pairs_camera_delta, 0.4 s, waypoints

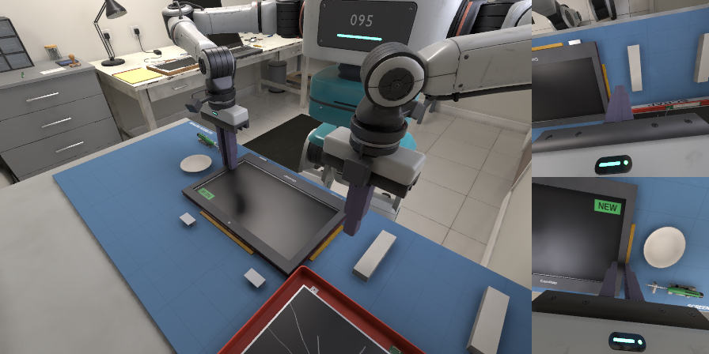R -98 -40 729, 3 79 61, -73 -41 56, 15. L 151 86 467, 2 79 61, 73 41 -55, 0. Base. Camera 443, -2 -79 -61

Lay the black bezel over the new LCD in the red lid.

R: position x=+0 y=+3 z=+3 rotation rx=-0.1 ry=+0.1 rz=-0.1 grip=+17 | L: position x=+0 y=+0 z=+0 | base forward=+0 left=+0 turn_left=+0.0
